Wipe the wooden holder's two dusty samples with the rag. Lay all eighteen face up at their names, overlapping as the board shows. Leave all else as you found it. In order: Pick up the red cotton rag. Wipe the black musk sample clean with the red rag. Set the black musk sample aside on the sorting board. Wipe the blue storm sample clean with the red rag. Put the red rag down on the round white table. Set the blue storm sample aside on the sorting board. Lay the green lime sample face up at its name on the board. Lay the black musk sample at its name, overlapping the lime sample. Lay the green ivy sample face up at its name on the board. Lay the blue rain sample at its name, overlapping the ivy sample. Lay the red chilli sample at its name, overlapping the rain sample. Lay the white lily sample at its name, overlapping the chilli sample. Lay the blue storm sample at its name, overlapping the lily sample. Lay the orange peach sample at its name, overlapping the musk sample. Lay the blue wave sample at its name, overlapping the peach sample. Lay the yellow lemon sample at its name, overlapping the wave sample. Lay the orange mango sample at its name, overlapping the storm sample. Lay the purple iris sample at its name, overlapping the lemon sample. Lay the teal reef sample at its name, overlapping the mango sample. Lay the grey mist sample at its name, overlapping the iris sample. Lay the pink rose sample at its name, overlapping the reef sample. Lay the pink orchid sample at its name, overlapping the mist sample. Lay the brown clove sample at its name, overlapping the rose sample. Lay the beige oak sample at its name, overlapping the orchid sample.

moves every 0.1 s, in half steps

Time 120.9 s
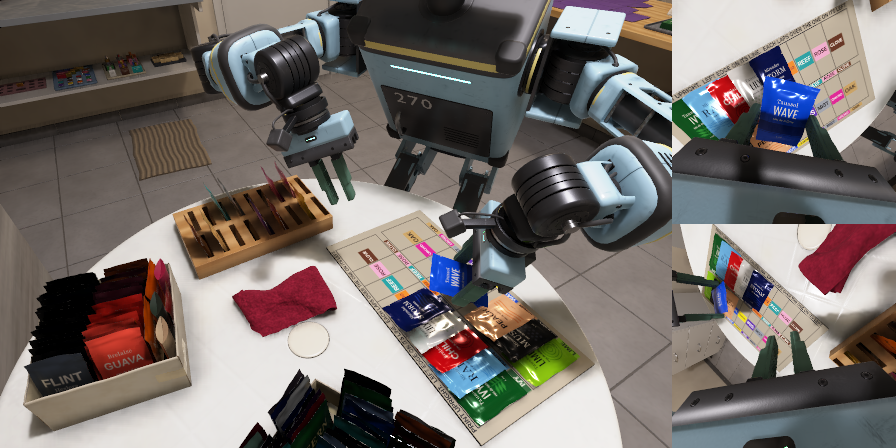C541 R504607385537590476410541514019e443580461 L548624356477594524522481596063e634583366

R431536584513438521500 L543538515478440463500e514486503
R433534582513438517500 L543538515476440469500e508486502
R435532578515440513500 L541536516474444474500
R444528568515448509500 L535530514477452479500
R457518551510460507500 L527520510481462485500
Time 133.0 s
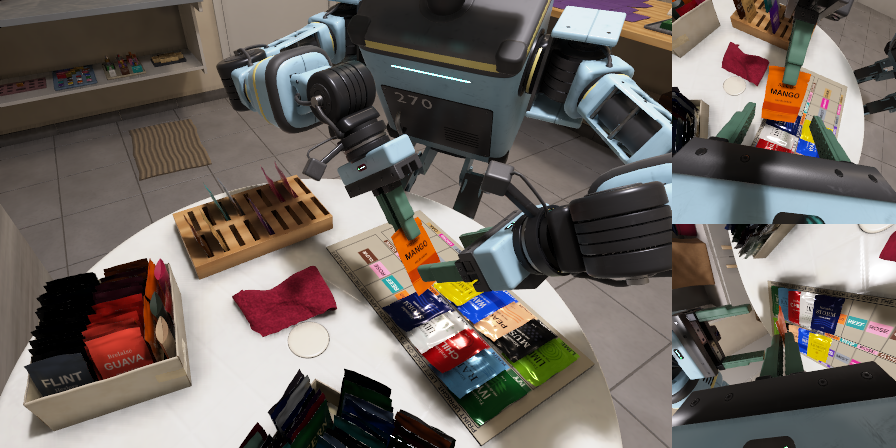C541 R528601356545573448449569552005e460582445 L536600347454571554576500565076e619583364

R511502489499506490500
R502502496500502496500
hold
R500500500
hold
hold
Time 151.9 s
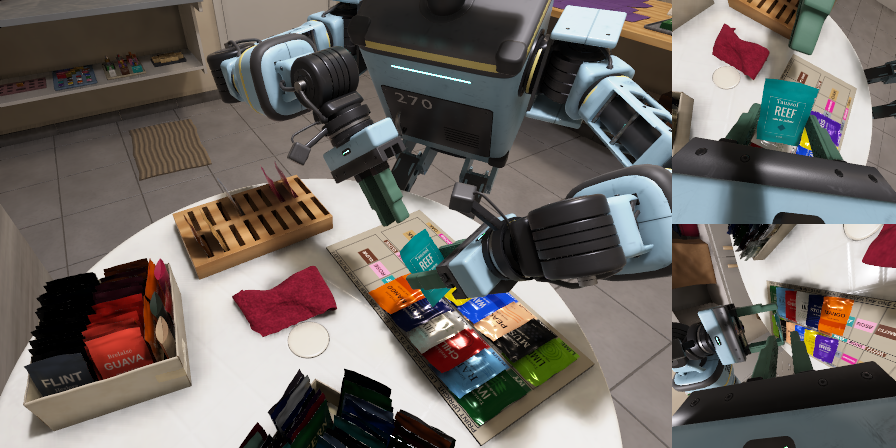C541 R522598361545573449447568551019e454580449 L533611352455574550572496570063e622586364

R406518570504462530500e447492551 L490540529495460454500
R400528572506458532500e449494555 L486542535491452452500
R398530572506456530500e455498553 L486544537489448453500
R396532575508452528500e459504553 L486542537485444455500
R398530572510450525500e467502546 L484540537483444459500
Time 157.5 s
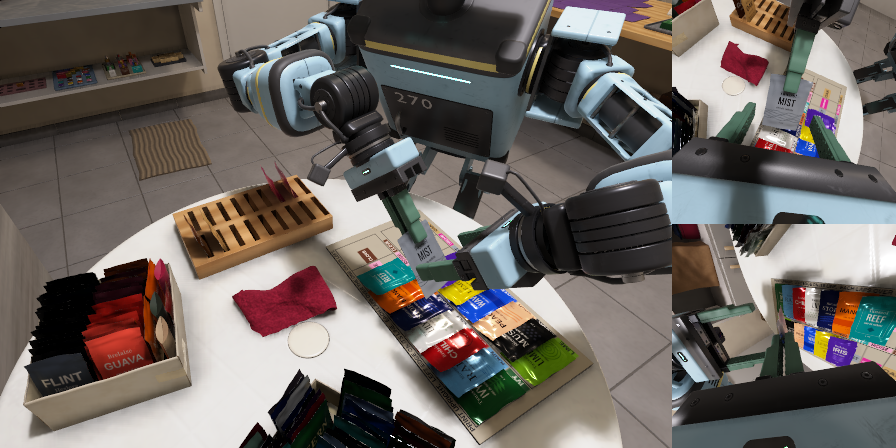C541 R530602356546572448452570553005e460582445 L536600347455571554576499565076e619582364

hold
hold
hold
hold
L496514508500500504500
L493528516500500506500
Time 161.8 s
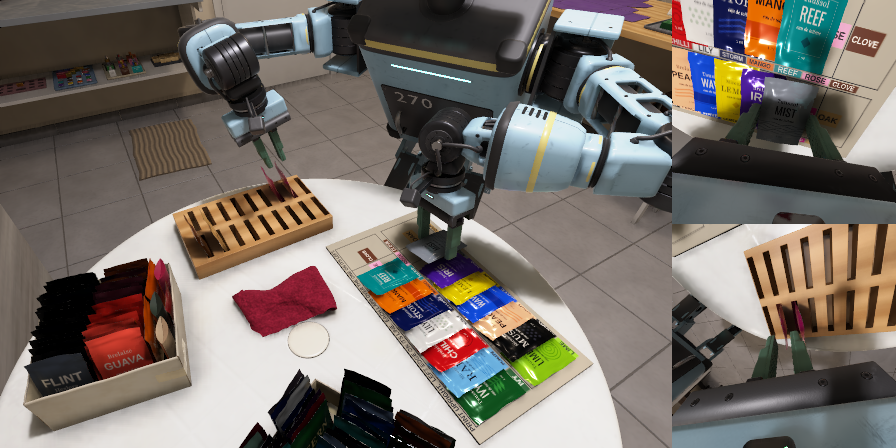C541 R471617430522597513416525451019e427581492 L547637388506599487451514586063e614577364

hold
hold
hold
R502510502 L500510502500498498500
R504522506500498500500 L500520504
R506530508 L500524504
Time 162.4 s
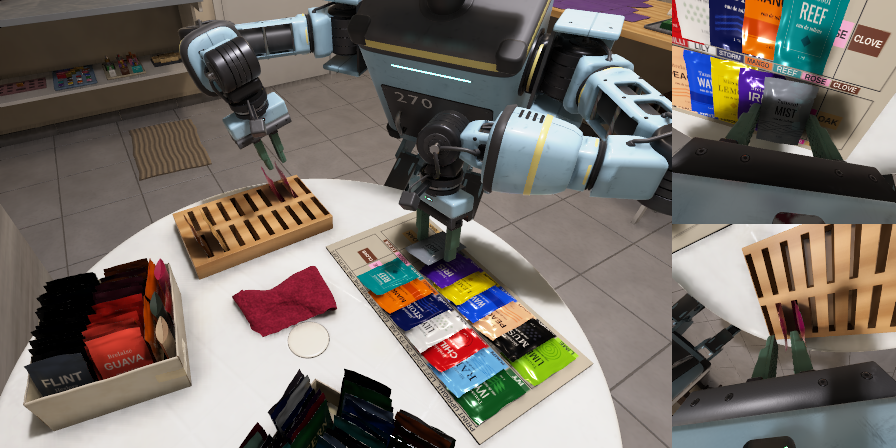C541 R471619431522597513416525451019e427582493 L547638388507599488451514586063e613578364

R508532505 L502524500
R506530504 L502518498
R504524504500500500487 L500510498500500500510
R502512502 L500504500500500500509
R502504500
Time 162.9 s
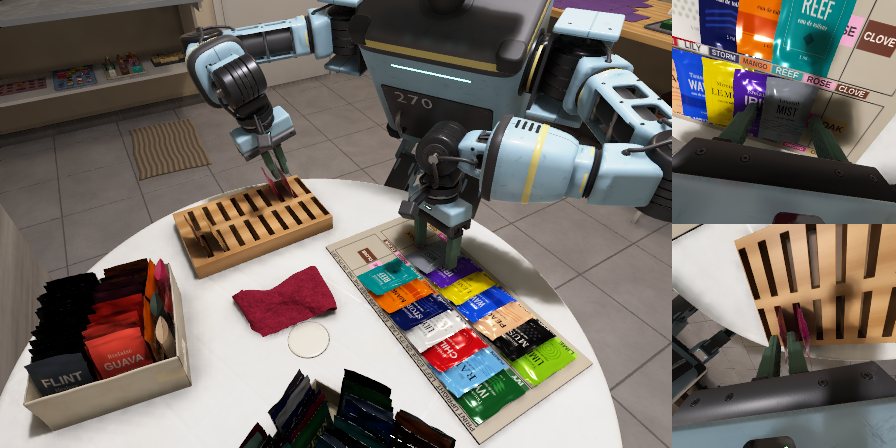C541 R472626432522597513417525451005e427586494 L547643388507599487451515586073e613581364

hold
R500498500 L500498500
R500480500496500506500 L500484498502504500500e502484500
R498452498491500515500 L497466490506510504504
R498416498486500525500 L490450471515528511500
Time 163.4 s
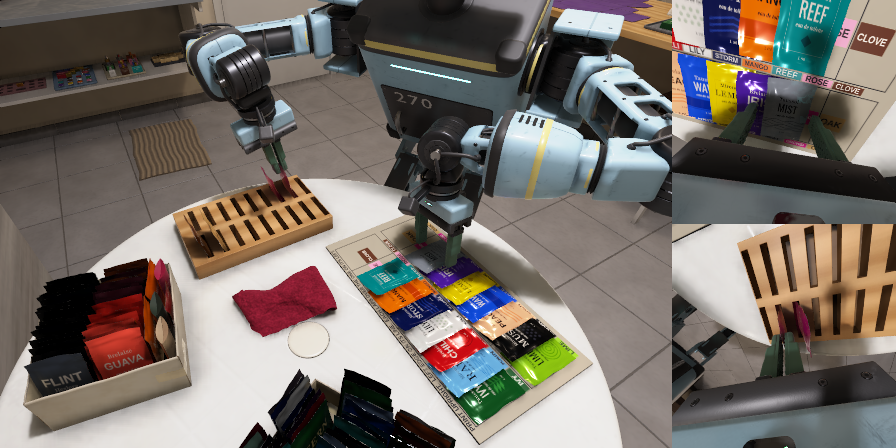C541 R472621432517598510415519450005e427583493 L547639387506599489454512588076e615578364

R500394494482500531500e505430482 L485444451525548516500
R507398484482506529500e509416479 L482442439530558524500
R518416471481516519500e513416477 L482442437528562530500
R541450443480530501500e520436467 L480442435524562535500
R561480414479542483500e523470448 L480442433522562539500
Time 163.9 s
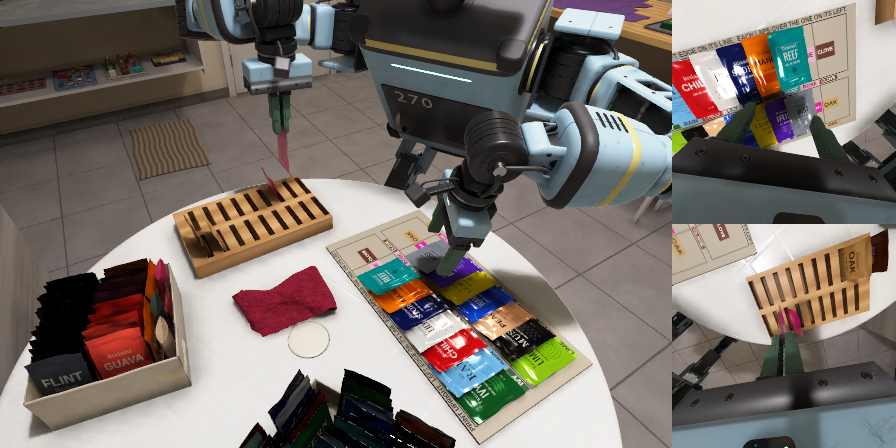C541 R475599427496600493410494457005e430563487 L543625373486598514499486599076e628577365

R572498399480548473500e524500436 L480442433519562543500
R576502395480552467500e528518432 L480438431515562547500e502506502
R578504395482552465500 L480438435511558551500e480514497
R578504395486550463500 L480440437509552552500
R578508395488550461500 L485452447505542546500
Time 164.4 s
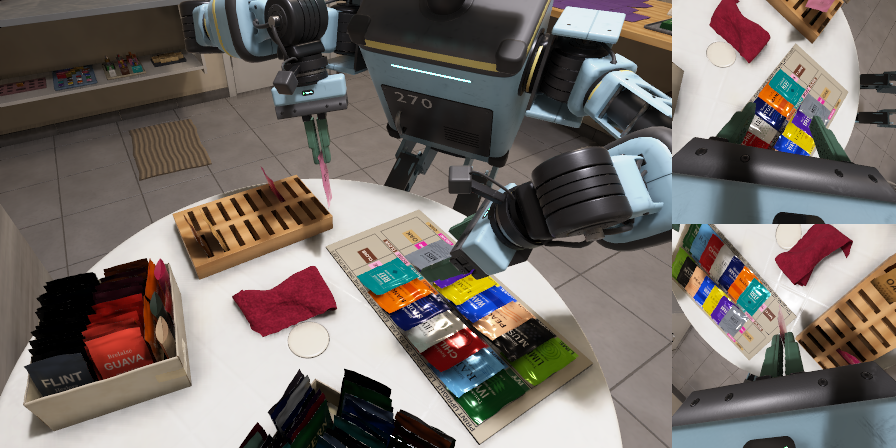C541 R498598397518594472402520506005e439566468 L537606353460580546563487577076e625581364

R576510395489548459500 L489464459502530536500
R576510395491546456500 L495478476501516522500
R576510395493546456500 L495490490501506510500
R576510397495544454500e549534447 L498498496
R572510403497540454500e549532453
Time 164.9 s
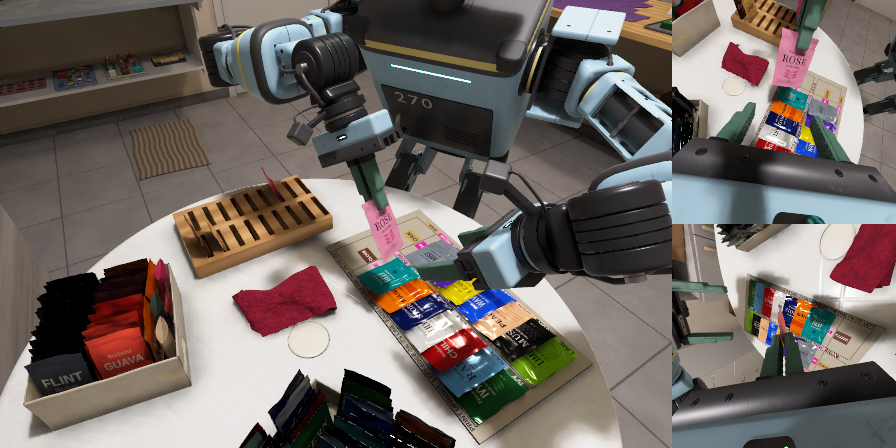C541 R517600371536583457425553540005e451574452 L536600347454571553575499566076e620582364

R557510420498532462500 L500500500498500500500
R542506439498524470500
R524504464499514482500 L500500500500500500500
R509502483500506492500
hold
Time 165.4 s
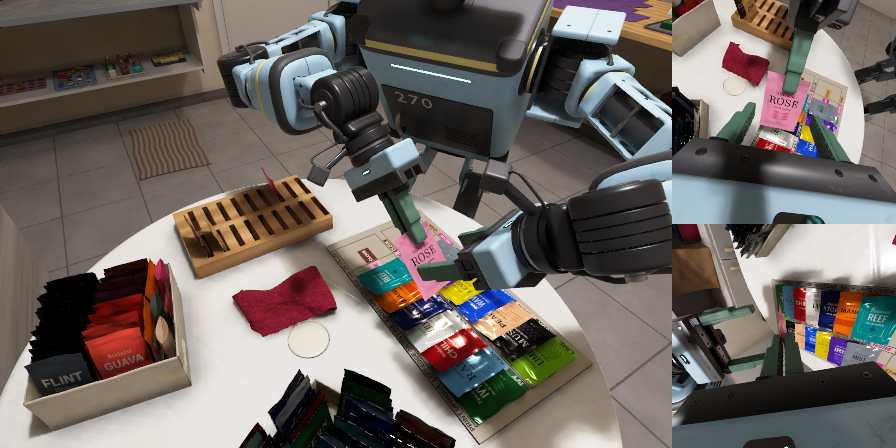C541 R530601355546571447453570554005e460580445 L536600347454571553575500566076e620581364

hold
hold
R500502500
hold
R500502500
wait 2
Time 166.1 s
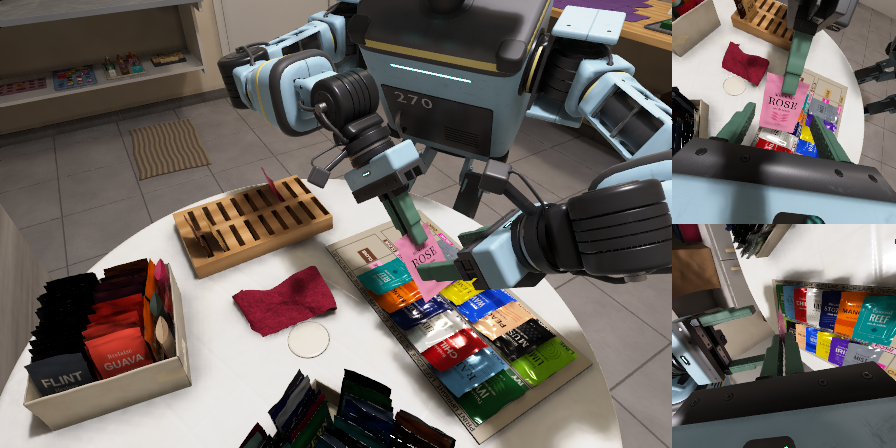C541 R530602355546571447453570554005e460580445 L536600347454571553575500566076e620582364

L492514506502502502500
L485528513502504504500
L481532517
L485524517
L491516513
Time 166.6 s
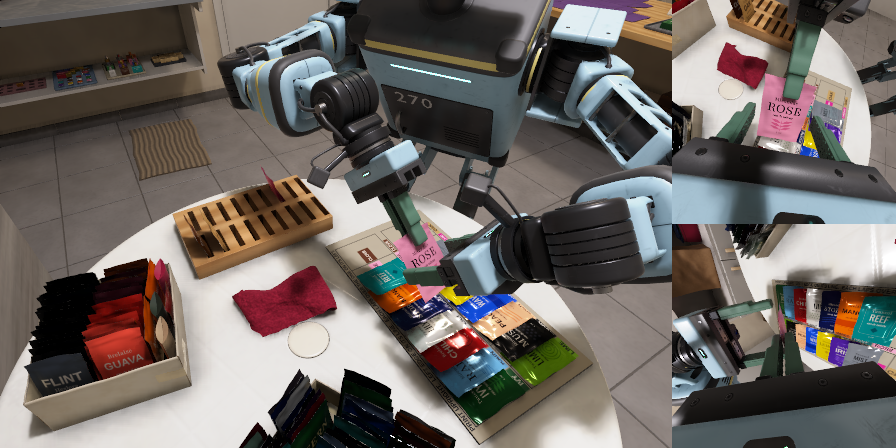C541 R530602355546571447453570554005e460580445 L532606350453570555576501564076e619585364

L494508506
L496504502
hold
hold
L502500500500500500484
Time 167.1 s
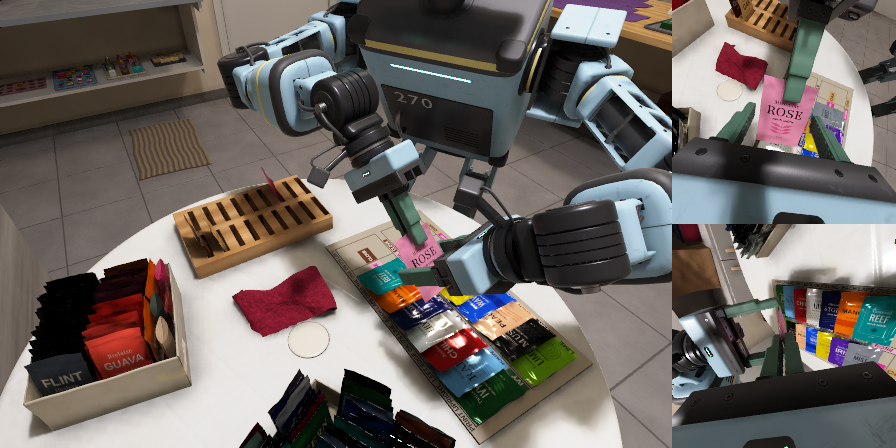C541 R530602355546571447453570554005e460580445 L531608351453570555576501565076e619586364

hold
L500500500
hold
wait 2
R500500500500500500514
hold
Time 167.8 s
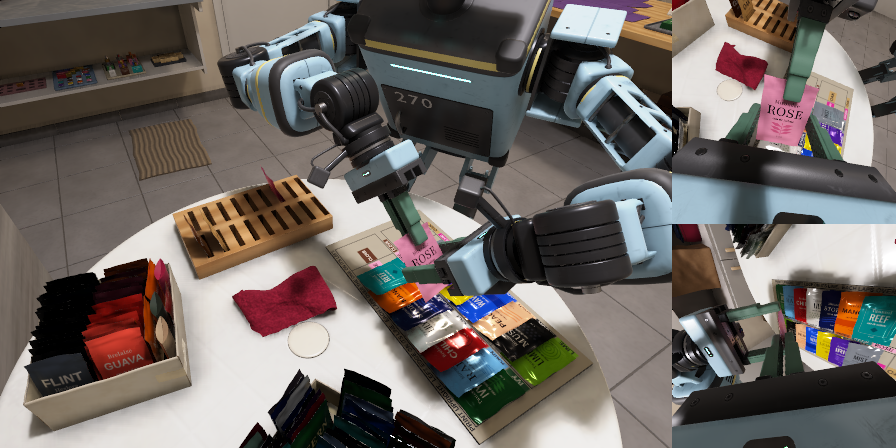C541 R530602355546571447453570554005e460580445 L531608351453570555576501565063e619586364

hold
hold
R496494504 L502502498
R489482515 L506508494
R474478532500496504500 L504518498500494492500e510496501
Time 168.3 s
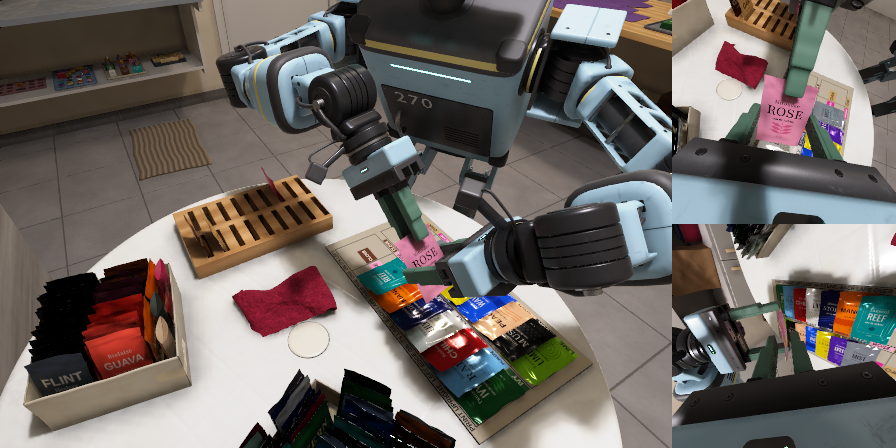C541 R528600356546571447453570554019e459580446 L532608351453570555576500565063e619586364

R453482553501486512500 L499528510499484478500
R436496572501474522500e447484547 L492536529496472464500
R427516583504462530500 L483540543493460454500
R423528589506454534500 L479542551491452450500
R421532589506452532500 L479542553487448451500
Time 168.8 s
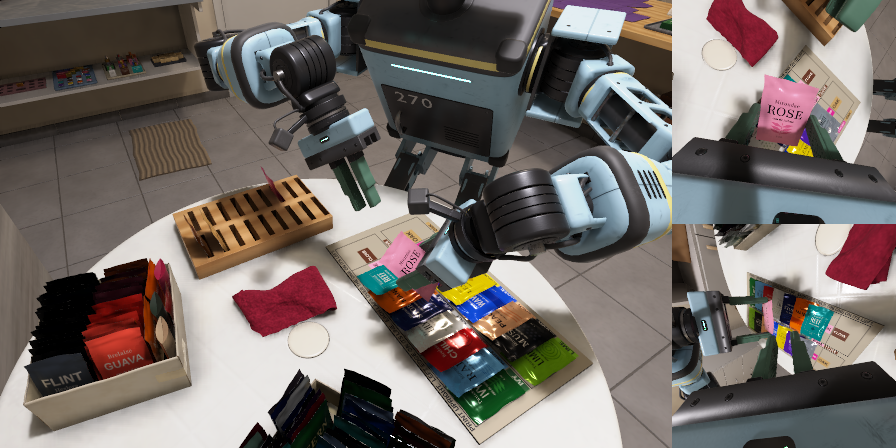C541 R511601375542582460427556538019e445577458 L529618359466586539550482584063e619583364

R421532589506452530500e455500557 L479540551485444455500
R421530591508450528500e461498554 L481540551483442459500
R421528591509448523500e465500554 L481540553482442461500
R419530591509446521500e466502560 L479538551478440465500
R419530591511446519500 L479536549474440470500
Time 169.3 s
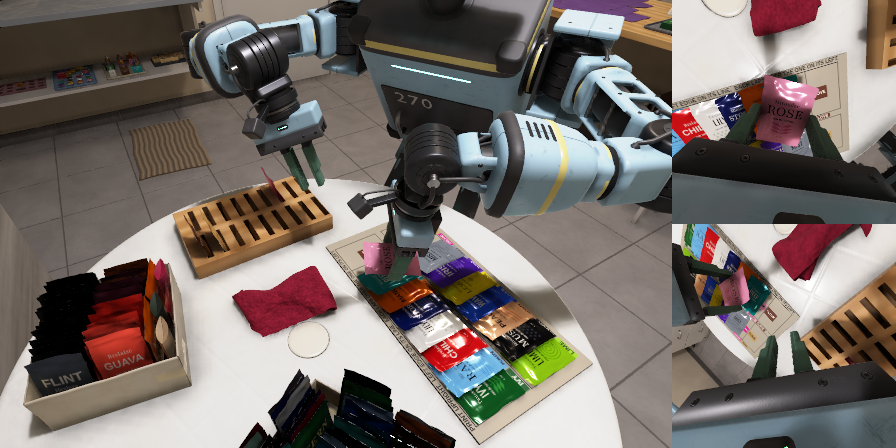C541 R492608397535592481407536505019e434578474 L524628372486598513498487599063e607576364

R421528591513446517500 L481532547474442474500e421476515
R421528589513446513500 L485530543477450479500
R425528585513448511500 L488522533479462485500
R434522572512456507500 L493514520485474491500
R451516555510466505500 L497506510494488496500
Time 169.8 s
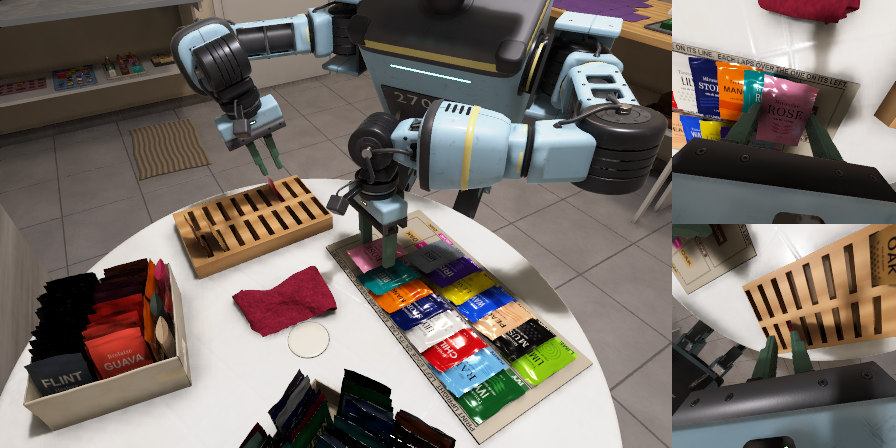C541 R468616422524597507412525460019e428580489 L519636383507599488453514587063e589573368

R470510536506478504500 L498502504498496500500
R485506517504490502500
R494502506502496500500
hold
R500500500
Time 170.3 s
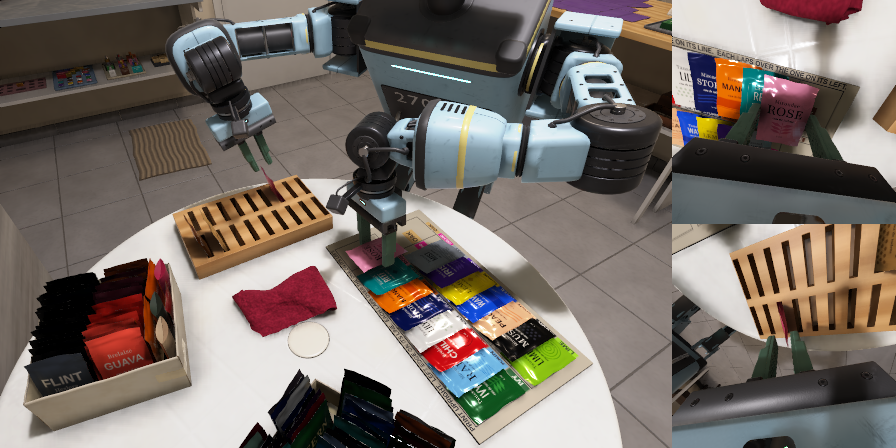C541 R464618427522597513417525451019e427581492 L519637384507599487452515586063e588573368

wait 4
R500498498
hold
hold
hold
R504508500e500496500 L500512502
R508518500500502500500 L500522504
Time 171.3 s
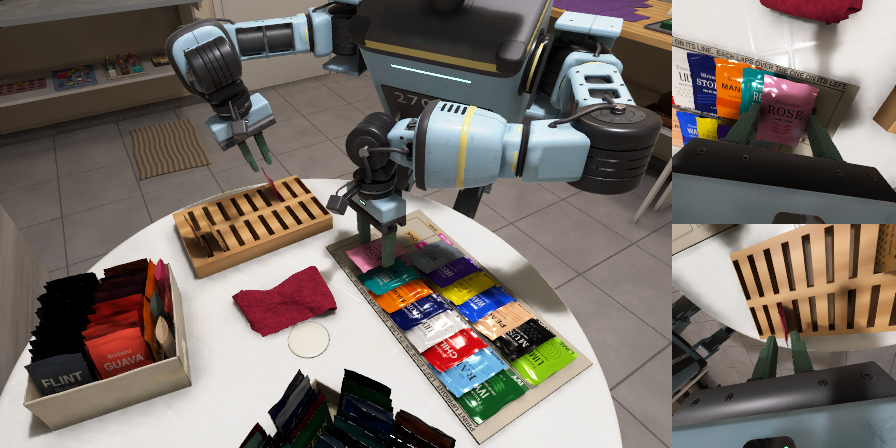C541 R464618427522597513417525451019e427580492 L519638384507599487452514586063e588573368

R508528502 L500526502
R506534504 L500524498
R506530504 L500518498
R506522504500500500487 L500510498500500500510
R504512502 L500504498500500500509
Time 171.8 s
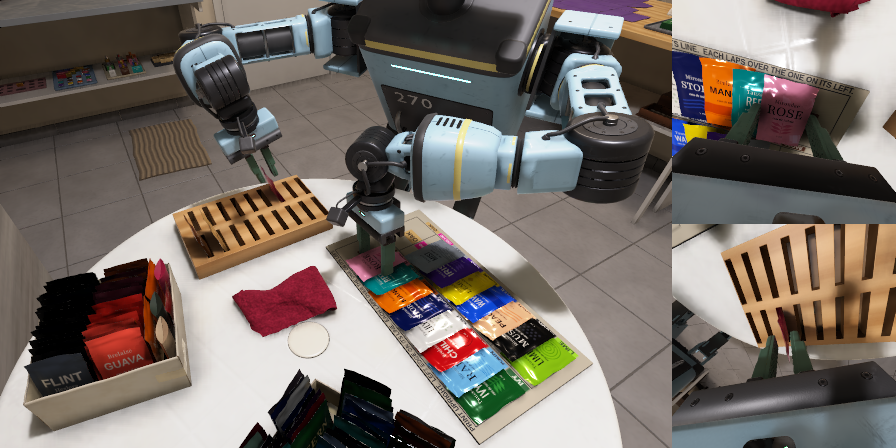C541 R466625428522597513416525452012e427584492 L519643384507599487452515586069e588576368

R500506500 L500502502
hold
R500500500500500502500 L500500502
R500480500496500508500 L502486498502502500500
R498452500491500515500 L504468492506510502504
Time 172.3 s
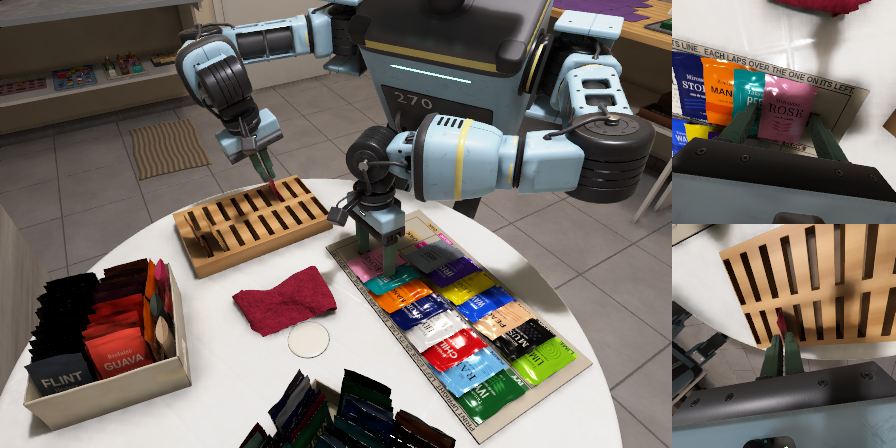C541 R466624428519597511416523452005e427583492 L519642384507599488452514587072e589576368

R498416498486500525500 L510450473517528509500
R500394496484500531500e504432492 L519442457525546518500e581490479
R509396483482506527500e511416485 L527440444530558526500e595498480
R524414468481516519500e515428477 L526440440530564530500e589506486
R547450443480532501500e519462455 L524442440526564534500
